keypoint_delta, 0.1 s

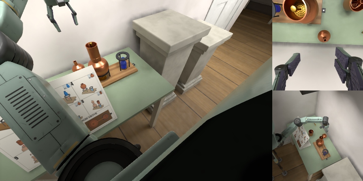R -325 246 568, -13 98 16, -80 -1 -60, 73. Base. Camera 588, 0 81 59, 100 0 0

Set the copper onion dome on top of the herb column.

R459524513519499526470499482 B500500500
